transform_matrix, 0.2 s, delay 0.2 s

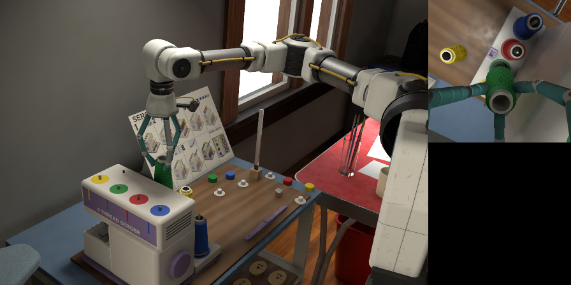R 618 -179 1053, -1 0 -100, 24 97 0, 35, tips 0 -23 199, 22 13 199, -21 12 199. Base. Camera 67 786 1668, 35 -83 -44, -91 -41 4
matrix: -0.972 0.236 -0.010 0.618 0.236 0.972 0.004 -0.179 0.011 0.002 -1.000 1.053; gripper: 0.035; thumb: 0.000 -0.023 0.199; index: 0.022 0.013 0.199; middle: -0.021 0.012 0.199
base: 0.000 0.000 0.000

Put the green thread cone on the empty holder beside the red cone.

matrix: -0.972 0.237 0.000 0.626 0.237 0.972 0.005 -0.176 0.001 0.005 -1.000 1.050; gripper: 0.020; thumb: 0.000 -0.010 0.195; index: 0.005 0.001 0.193; middle: -0.005 0.003 0.194
